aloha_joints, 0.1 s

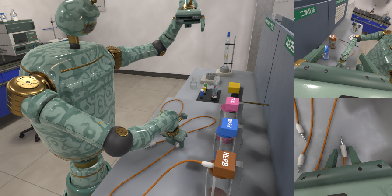R joints 71 -4 -95 73 -133 63 -13, 437 174 17, 9 44 -89, 97 -23 -1, 35. L joints 89 64 -30 90 -86 113 -67, 440 295 539, 21 -87 -45, -97 -23 -1, 110. Torso joints 324. Base. Camera 649 -618 643, -38 83 -42, 92 40 -5
[1.556, 1.109, -0.523, 1.577, -1.501, 1.973, -1.178, 1.00, 1.242, -0.072, -1.653, 1.270, -2.318, 1.092, -0.219, 0.32, 0.324, 0.000, 0.000, 0.000]

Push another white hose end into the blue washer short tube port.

[1.556, 1.109, -0.523, 1.577, -1.501, 1.973, -1.178, 1.00, 1.241, -0.074, -1.653, 1.266, -2.315, 1.091, -0.222, 0.00, 0.324, 0.000, 0.000, 0.000]
